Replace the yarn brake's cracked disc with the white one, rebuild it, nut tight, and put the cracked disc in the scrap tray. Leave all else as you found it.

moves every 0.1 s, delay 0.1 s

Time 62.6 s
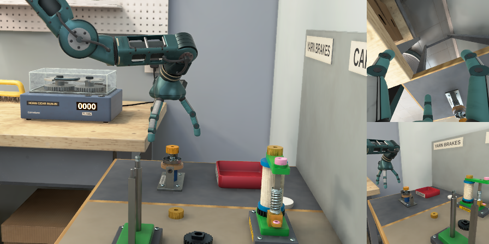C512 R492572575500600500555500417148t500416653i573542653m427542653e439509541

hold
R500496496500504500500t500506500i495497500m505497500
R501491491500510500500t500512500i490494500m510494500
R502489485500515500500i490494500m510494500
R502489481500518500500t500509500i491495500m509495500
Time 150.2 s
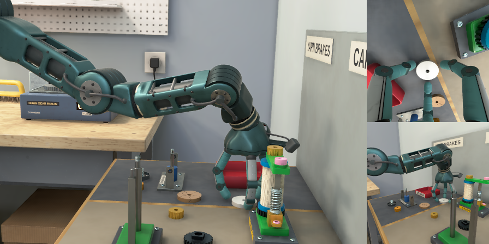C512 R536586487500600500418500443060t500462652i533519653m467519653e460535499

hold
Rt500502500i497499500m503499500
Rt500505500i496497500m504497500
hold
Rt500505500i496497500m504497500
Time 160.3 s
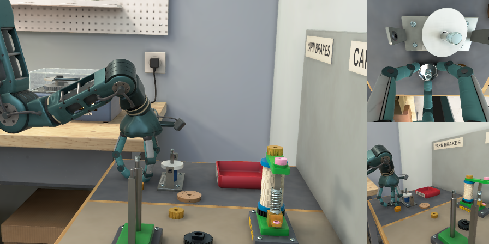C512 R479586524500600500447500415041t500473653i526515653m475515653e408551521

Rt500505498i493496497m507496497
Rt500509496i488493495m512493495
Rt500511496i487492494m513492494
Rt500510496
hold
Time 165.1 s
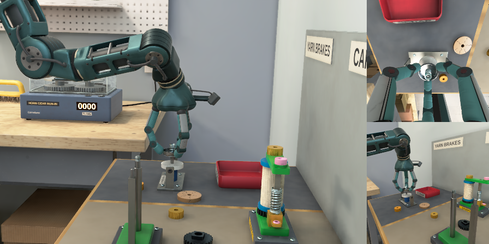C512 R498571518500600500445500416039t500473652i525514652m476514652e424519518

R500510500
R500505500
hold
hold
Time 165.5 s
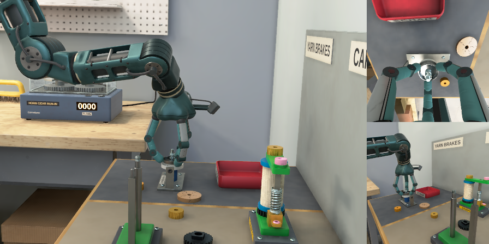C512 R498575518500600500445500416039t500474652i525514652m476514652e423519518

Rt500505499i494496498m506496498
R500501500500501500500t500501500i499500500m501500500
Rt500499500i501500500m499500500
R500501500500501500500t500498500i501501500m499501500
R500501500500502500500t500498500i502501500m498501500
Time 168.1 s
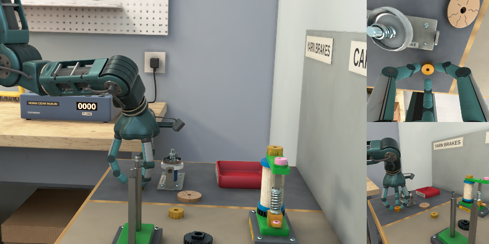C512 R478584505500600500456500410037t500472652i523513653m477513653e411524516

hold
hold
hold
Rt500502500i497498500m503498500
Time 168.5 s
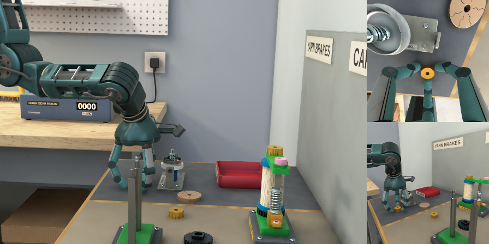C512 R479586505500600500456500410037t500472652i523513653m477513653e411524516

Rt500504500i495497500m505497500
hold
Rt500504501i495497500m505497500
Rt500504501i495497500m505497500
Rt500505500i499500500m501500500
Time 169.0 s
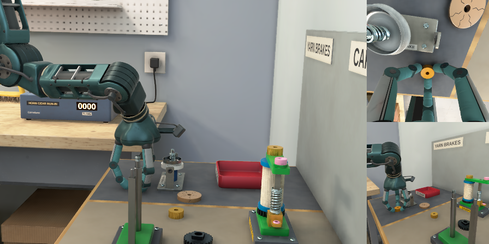C512 R479586505500600500456500410028t500477653i519511653m482511653e411524516

Rt500505497i492495496m508495496
Rt500511494i484491491m516491491
R500500500t500516492i478487487m522487487
R501492501500498500500t500515493i479488488m521488488
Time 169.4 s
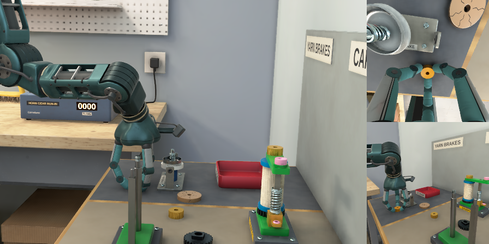C512 R479586505500600500456500410024t500478652i517510652m483510652e411524516

R502483502500495500500
R508474505500490499500
R513470509500486500500
R517470512500483500500
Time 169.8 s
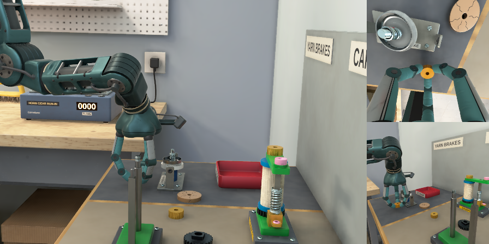C512 R480579506501600500466500406024t500479652i517510652m483510652e414523515

R519473513500482501500
R521475514501481500500
R522477515501481500500
R523480517500482500500
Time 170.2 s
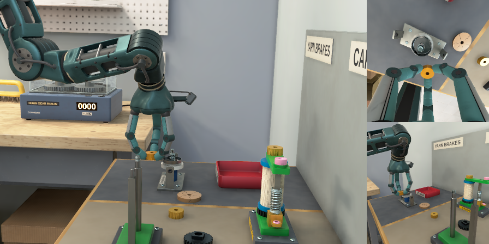C512 R488567512501600500491500400024t500479652i517510652m483510652e426518514

R523485517500484501500
R519495513500488500500
R512504508501492500500
R505506503
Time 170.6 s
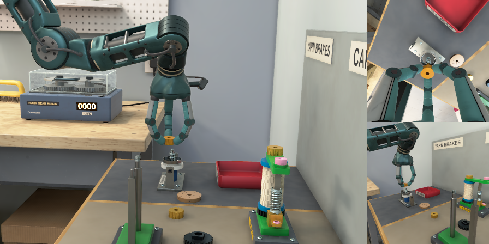C512 R497563518500600500511500401024t500479652i517510652m483510652e435513515

R501502501500499500500
hold
hold
R500501499
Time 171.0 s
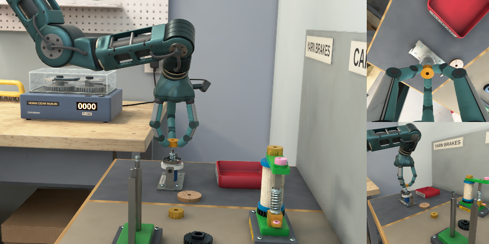C512 R497564518500600500513500401024t500479652i517510652m483510652e436512515

R500503498
R500504498
R500505499
R500505500
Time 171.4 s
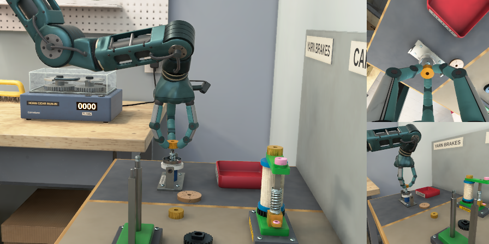C512 R498565518500600500513500401024t500479652i517510652m483510652e436512515

R500505500500503500500
R500503500500517500500
R500501500500533500500
R500501500500543500500
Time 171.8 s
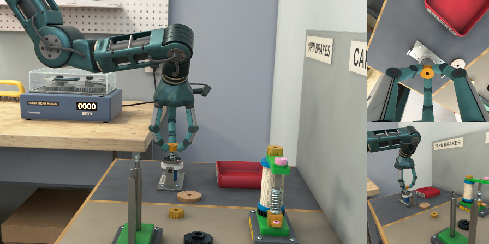C512 R497567518500600500498500400024t500479652i517510652m483510652e432515515

R500501500500545500500
R500501500500546499500
R500501500500546499500
R500501500500546500500
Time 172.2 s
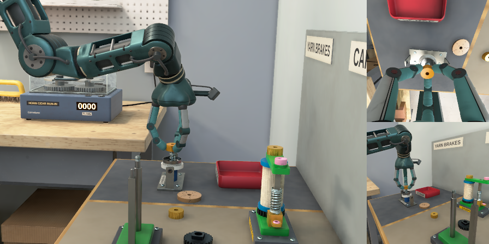C512 R497567518500600500440500420024t500479652i517510652m483510652e422520518

R500501500500545500500
R500501500499545500500
R500501500499542499500
R500501499500527499500
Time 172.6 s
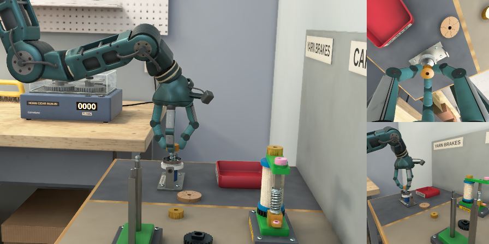C512 R497567518499600500404499472024t500479652i517510652m483510652e416523522

R500501499500511499500
hold
hold
R500501499500500501500t500511495i485492492m515491492
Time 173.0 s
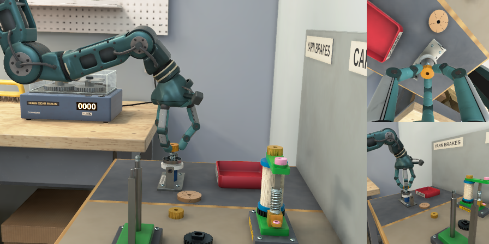C512 R497567518501600500401501488024t500479652i517510652m483510652e415523523

R500501499500501501500t500504499i495497498m506497498
Rt500499500i501500500m499500500
R500501499499498500500t500499500
R500501499499483500500t500498500i501501500m499501500
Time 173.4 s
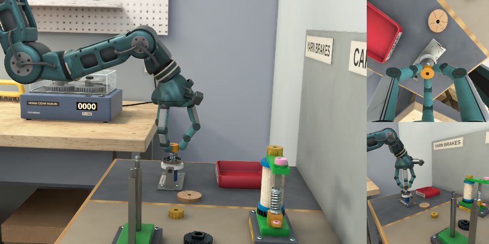C512 R497567518500600500401500488027t500477652i518510653m481511653e415523523

R500501500500466500500t500498500i502501500m499501500
R500501500501456500500t500497500i503502500m498501500
R501500500501453500500i502501500
R501499500500453500500i502501500
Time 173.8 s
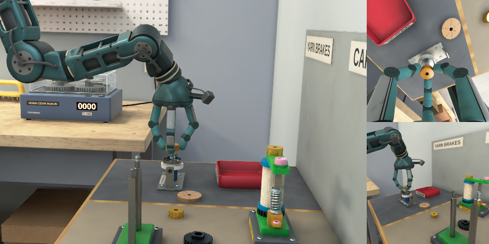C512 R497567518500600500421500438032t500474652i520512652m480512653e419521520

R501499500500454500500t500501500i502501500m498501500
R501500500500454500500t500501500
R501500500501454500500t500502500i497498500m503498500
R501499500500454500500t500505500i496497500m505497500
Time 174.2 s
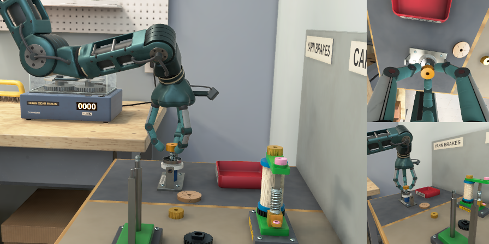C512 R497567518500600500476500403034t500475652i522512653m479512653e429516516

R501499500500457500500
R500499500500472500500t500505500i495497500m505497500
R500500500500493500500t500502499i496498498m505497498
R500500500500522500500t500507497i490494495m511494494
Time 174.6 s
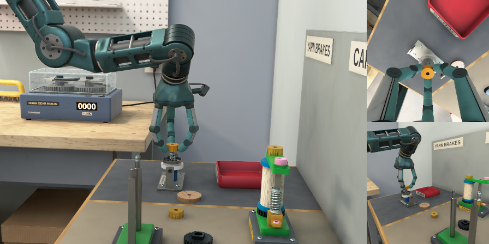C512 R497567518500600500515500401026t500478653i518511653m482510654e435513515

R500501500500544500500t500512494i484491491m517491490
R500500500500555500500t500513494i484491491m518490490
R500500500500557500500
R500500500500557500500
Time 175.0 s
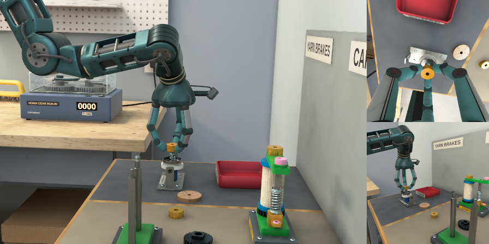C512 R497567518499600500449499414024t500479652i517510652m483510653e425519517

R500499500500557499500t500509496i488493494m513493493
R500499500500556499500t500503499i496498498m504497498
R500499500500553499500t500499500i501500500m499500500
R500499500500535500500t500499500i501501500
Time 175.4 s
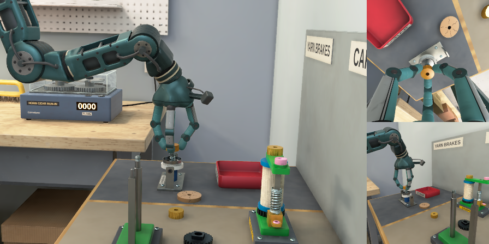C512 R497567518500600500403500476026t500478652i518510652m482510653e416523522

R500500500500512500500t500498500i502501500m499501500
R500500500499481500500t500498500i502501500m499501500
R500501500500457500500t500497500i502501500m498501500
R500500499500444500500t500499500
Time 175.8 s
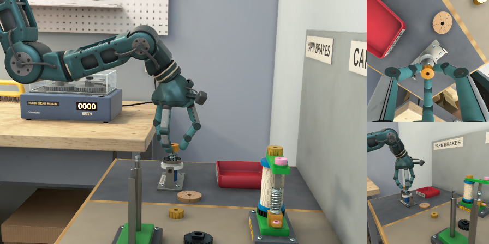C512 R497567518500600499408500460031t500475652i520512652m480511653e417522521

R501500499500442500500i502501500m497502500
R501500500500442500500m498501499
R500500500501442500500t500502500i498499500m504498499
R500499500501443500500t500505500i496498500
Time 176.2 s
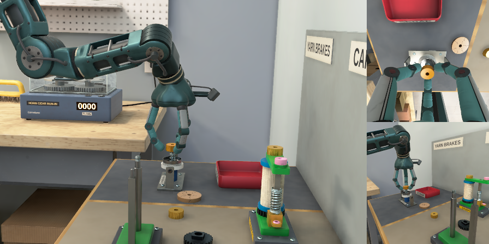C512 R497567518500600499466500406033t500475652i522512652m478512652e427517516

R501499500500447500500
R501500501500466501500t500499500i496498500m504498500
R500500500500490501500t500499500i498499500m500500501
R499500499500520500500t500506498i494497497m507496497
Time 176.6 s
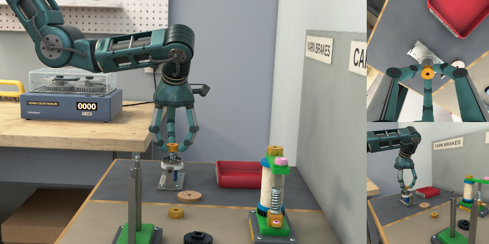C512 R498567518500600500515500401028t500476653i519511653m481511653e436512515

R499501500500543500500t500512496i488493494m512493494
R499501500500555500500t500515494i484490491m517490491
R500500500500558500500m516491491
R500500500500558500500
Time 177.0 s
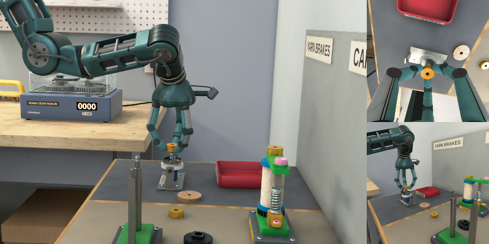C512 R497567518499600500449500414024t500479652i517510652m483510652e425519517

R500500500499557499500t500510496i488493494m512493494
R500500500499557499500t500503499i496498498m504498498
R500500500499553499500t500499500i501500500m499500500
R500500500500535499500t500499500i501501500
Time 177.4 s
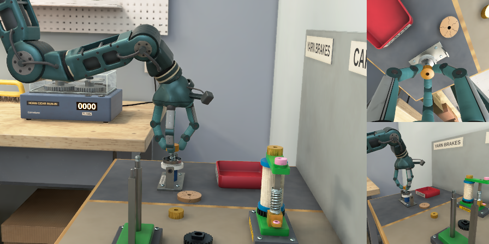C512 R497567518500600500403500476026t500478653i518510652m482511652e416523522

R500500500500511500500t500498500i502501500m499501500
R500500500500481500500t500498500i502501500m498501500
R500500500500457501500t500497500i503501500m498501500
R500500499500445500500
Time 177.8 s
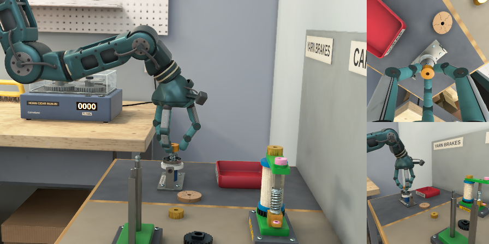C512 R497567518499600499408499460031t500475653i520512652m480512653e417522521

R501500500501442500500t500499500m498501500
R501500500501442500500i501501500
R501499500500442500500t500503500i498499500m503498500
R501499499500443500500t500506500i496498500m505497500
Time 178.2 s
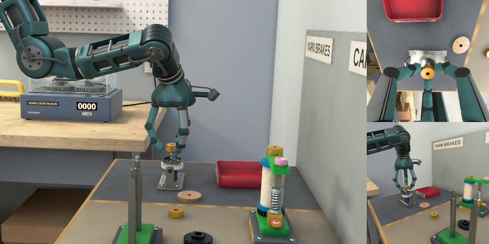C512 R497567518500600499466499406034t500475653i522512652m479512653e427517517

R501500500501447500500
R500500500501466500500t500503500i496498500m505497500
R500500500500490500500t500500499i496498500m501500499
R499500500499520500500t500506497i494497497m507496496
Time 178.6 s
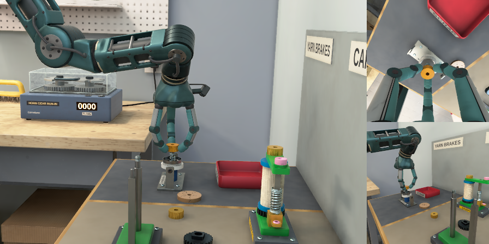C512 R498567518500600500515500401027t500477653i518511653m482511653e435512515

R499500500500543500500t500512495i489494494m513492493
R499500500500555500500t500514495i487492493m516491492
R499500500500558500500t500514494i485492492m517490491
R500500500500558500500t500514494i485491492m517490491
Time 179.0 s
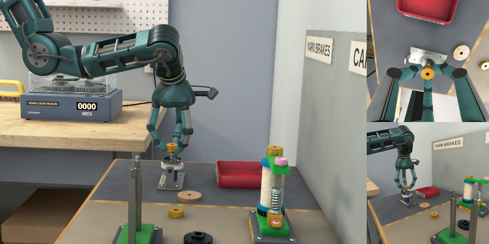C512 R497567518499600499449499414024t500479652i517510652m483510652e425519517

R500500500500558499500t500511496i488493494m513492494
R499500500500557499500t500503499i496498498m504497498
R500500500499553499500t500499500i501500500m499500500
R500500500500535499500t500499500i501501500m499501500
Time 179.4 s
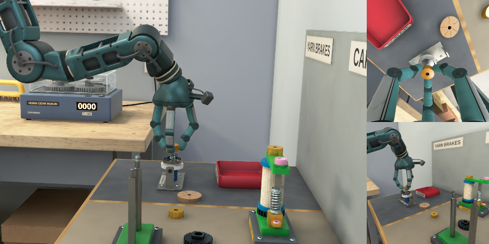C512 R497567518500600500403500475026t500478653i518510652m482511653e416522522

Rt500498500i502501500m498501500
Rt500498500i502501500
R501500500t500497500i503502500m497502500
hold
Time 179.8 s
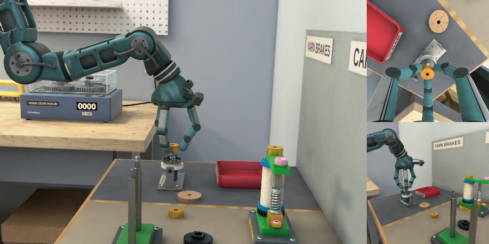C512 R497567518500600500401501488031t500475653i520512652m480512653e415523523

R500500501500498500500m499501500
R499500501500480501500m499500500
R499500500499459501500
R500499499500447500500
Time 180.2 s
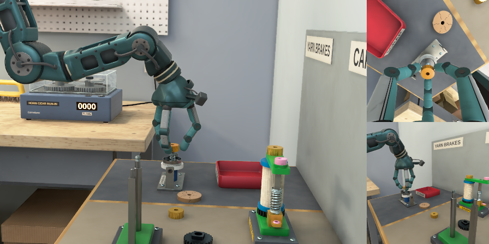C512 R497567518499600499408499461035t500474653i522513652m478513653e417522521

R501500499501444500500
R501500499501442500500
R501500499500442500500t500503499i498499500m503498499
R501499500500442499500t500506499i496498500m505497499
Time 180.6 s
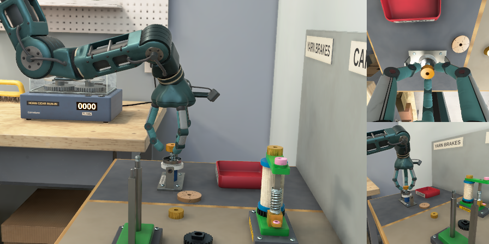C512 R497567518500600499464499407034t500474653i522513652m478513653e427518517

R501499500501445500500t500506500m505497500
R500499501501464500500t500502500i496498500m504498500
R500500500500488501500t500499500i496498500m499500500
R500500499499518500500t500505498i495497498m506497497
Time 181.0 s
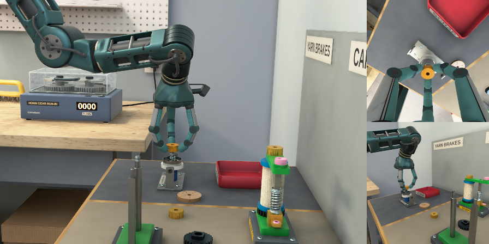C512 R497567518500600500515500401028t500477653i519511653m481511653e435513515

R500500500500541500500t500510496i489494494m511493494
R499501500500554500500t500514494i487492492m516491492
R499500500500557500500t500512495i489493494m513492493
R499500500500558500500t500512495i487493494m514491493
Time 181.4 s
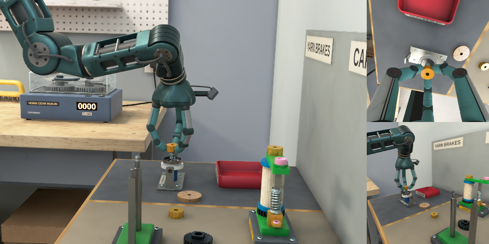C512 R497567518499600500451499413024t500479652i517510652m482510652e425519517

R499500500500557499500t500510496i489494495m512493494
R499500500499557499500t500504498i496498498m505497498
R500500500499554499500t500499500i501500500m499500500
R500500500499537499500t500499500m499501500
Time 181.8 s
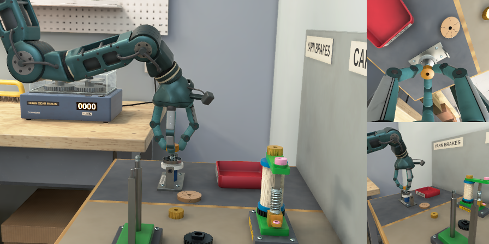C512 R497567518500600500403500474026t500478652i518510652m482511652e416522522

R500500500500514500500t500498500i502501500m498501500
R500500500500484500500t500498500i502501500m498501500
R500500500500459500500t500497500i502501500
R500500499500446500500t500498500i502501500
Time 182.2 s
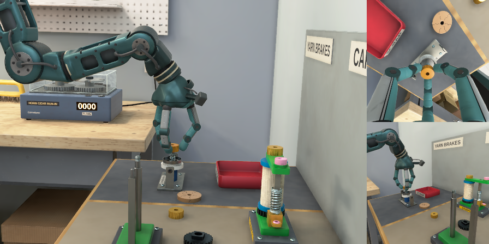C512 R497567518500600500407500462031t500475653i520512652m480512652e417522521

R501499499500442500500m499501500
R501500500500442500500i502501500
R501500500501442500500t500502500i499499500m502499500
R501500500501443500500t500505500i496498500m504498500
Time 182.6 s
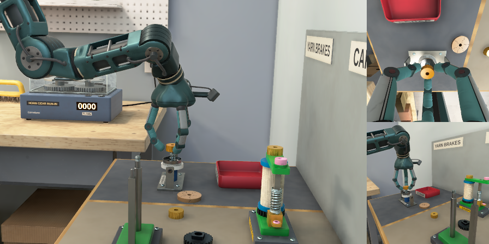C512 R497567518500600499464500407034t500474653i522512652m479512652e427518517

R501499500500445500500t500505500
R500499500500463500500t500505500i496498500m504498500
R500499500500488501500t500501500i499500500m501500500
R500500500500518500500t500505497i494497497m507496497
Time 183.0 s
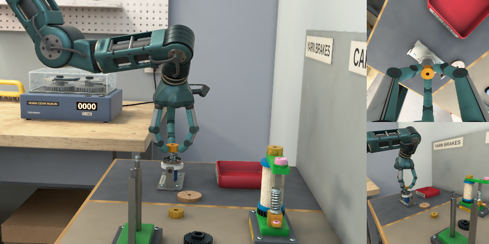C512 R498567518500600500515500401027t500478653i519511653m481511653e435512515

R500500500500542500500t500510495i488493494m513493493
R499500500500554500500t500512495i486492493m515491492
R499500500500557500500t500512495i486492493
R500500500500557499500t500513494i485491492m516491491
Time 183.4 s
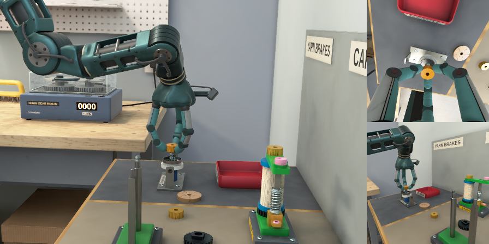C512 R497567518499600500451500413025t500479652i517510652m483510652e425519517

R500499500500557499500t500511496i488493494m513493494
R499499500499557500500t500504499i495497498m505497498
R500500500500554500500t500499500i501500500m499500500
R500500500500537499500t500499500i501501500
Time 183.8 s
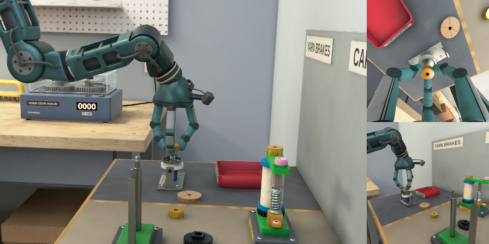C512 R497567518499600500403499474026t500478653i518510652m482511652e416522522

R500499500500514499500t500498500i502501500m499501500
R500500500500484500500t500498500i502501500m499501500
R500501500500459501500t500497500i502501500m498501500
R500501500500446500500t500498500
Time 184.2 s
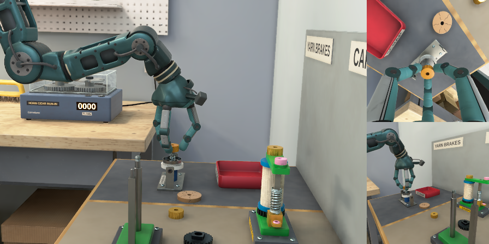C512 R497567518500600500407500462031t500475653i520512652m480512653e417522521

R501499500500442500500i502501500
R500499500500442500500m499501500
R501499500500442500500t500503500i499499500m502499500
R501500499501443500500t500506500i496498500m505497500
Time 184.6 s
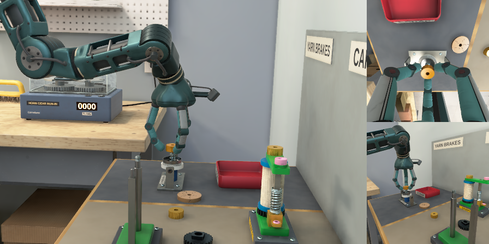C512 R497567518500600499464499407034t500475653i522512652m479512653e427518517

R501500500501445500500
R500500500501464500500t500503500i496498500m505497500
R500500500500488501500t500500499i499499500m501500499
R500500499499518501500t500506497i494497497m508496496
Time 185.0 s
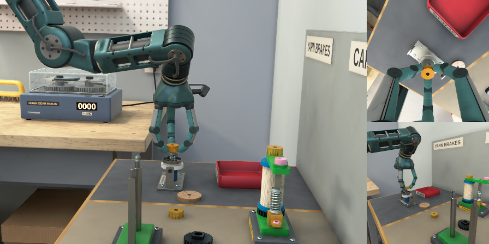C512 R498567518500600500515500401027t500478653i519511653m482511653e435512515

R500500500499541500500t500512495i489493494m513492493
R499500500500554499500t500516493i484491491m518490490
R499500500500557499500t500515494i485491492
R499500500500557500500m517490491
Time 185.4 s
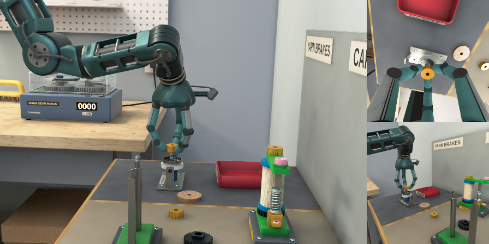C512 R497568518500600500450500413024t500479652i517510652m483510652e425519517

R500499500500557500500t500511495i488493494m513492493
R500500500500557500500t500504498i495497498m505497498
R500500500499554499500t500499500i501500500m499500500
R500499500499537499500t500499500i501501500
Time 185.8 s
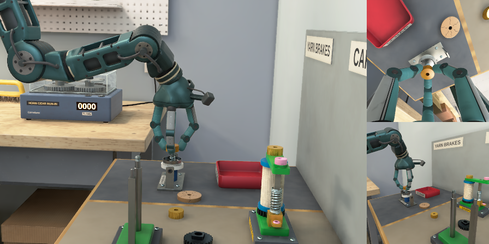C512 R497568518499600500403499474026t500478653i518510652m482511653e416522522

R500499500500514499500t500498500i502501500m499501500
R500500500500484500500t500498500i502501500m499501500
R500501500500459501500t500497500i502501500m498501500
R500501499500446501500m497502500
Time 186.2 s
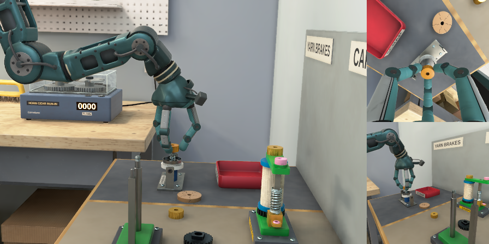C512 R497568518500600499407499462031t500475653i520512652m480512653e417522521

R500500500501442500500
R500499500501442500500i501501500
R501499500500442500500t500503500i499499501m503498500
R501500499500442500500t500506500i497498501m505497500
